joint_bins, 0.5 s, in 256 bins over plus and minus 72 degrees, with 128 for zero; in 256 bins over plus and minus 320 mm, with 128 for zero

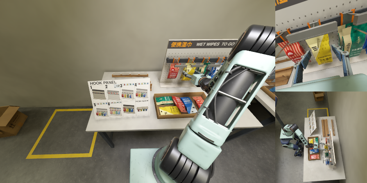R joints 39 42 -3 111 128 52 24, 638 -304 213, 94 -1 -34, -1 -100 1, 87. Torso joints 321. Base. Camera -2 134 715, 66 -1 -75, -2 -100 0

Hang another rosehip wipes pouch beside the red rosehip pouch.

131 123 127 135 125 131 128 161 128 128 128 128
